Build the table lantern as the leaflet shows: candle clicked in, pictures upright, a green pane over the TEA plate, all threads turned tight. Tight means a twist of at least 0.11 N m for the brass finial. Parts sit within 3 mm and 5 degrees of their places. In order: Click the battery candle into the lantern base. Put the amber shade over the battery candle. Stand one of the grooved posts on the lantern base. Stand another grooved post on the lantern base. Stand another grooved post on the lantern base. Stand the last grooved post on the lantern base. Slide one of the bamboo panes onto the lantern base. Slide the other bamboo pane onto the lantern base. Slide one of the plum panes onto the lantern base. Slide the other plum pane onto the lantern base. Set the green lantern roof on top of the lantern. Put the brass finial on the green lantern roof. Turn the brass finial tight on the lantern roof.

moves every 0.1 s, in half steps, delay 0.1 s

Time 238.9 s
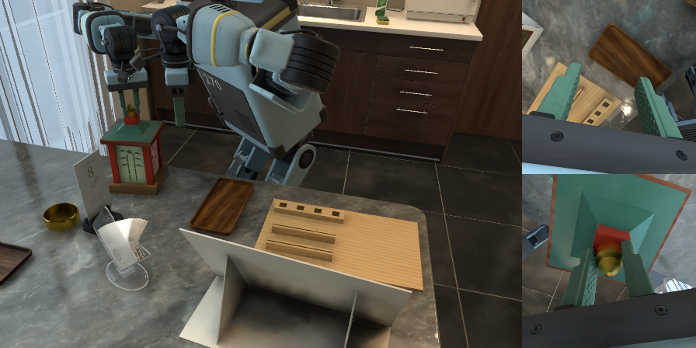C532 R403632540500600500403500476026e360579605 L451607481500600500484500599055e521561449

R500500500500600500500
R500500500500600500500e504482502
R500500500500600500500
R502500501500602500500
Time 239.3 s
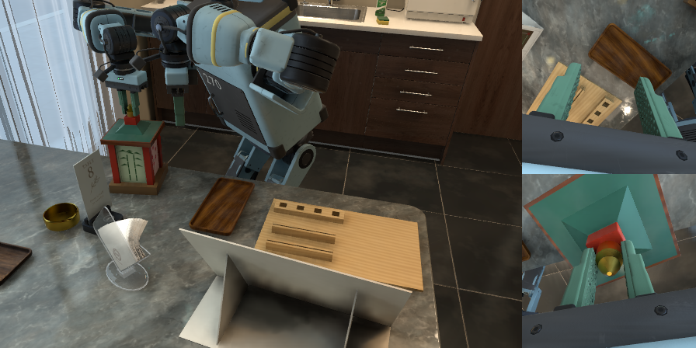C532 R403632540500600500412500548025e360575605 L451606481500600500484500599055e521560449

R502500501500600500500
R500500500500600500500e504480500
R500500500500596500500
R500500500500588500500
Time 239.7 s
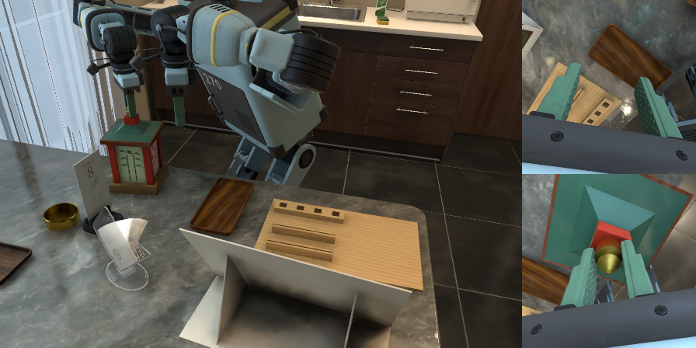C532 R403632540501600500467500594026e361572605 L451607481500600500484500599055e521561449

R500500500502566501500
R500500500502532501500
hold
hold
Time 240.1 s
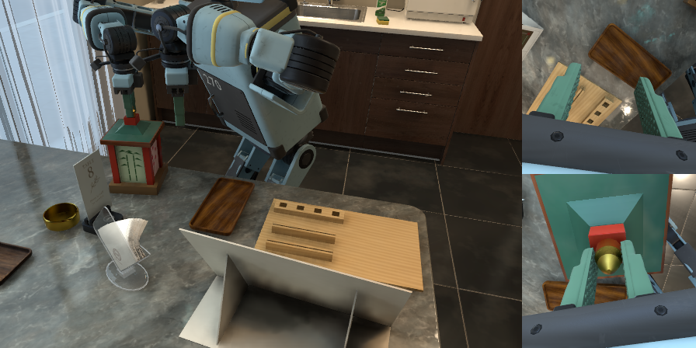C532 R403632540501600500495500600025e361572605 L451607481500600500484500599055e521561449

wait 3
R500502500
hold
hold
R500502500500500500510
R500502500500500500509
hold
hold
